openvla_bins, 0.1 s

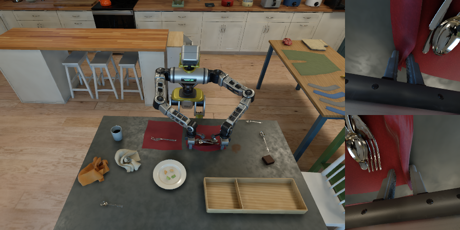R 134 229 1514, 1 73 68, -6 68 -73, 27. L 367 236 1504, 1 74 67, 6 -67 74, 16. Base. Camera 1210, -1 -73 -68

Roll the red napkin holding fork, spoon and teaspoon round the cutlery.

128 128 128 128 128 128 59 128 128 128 127 128 128 33 128 128 128
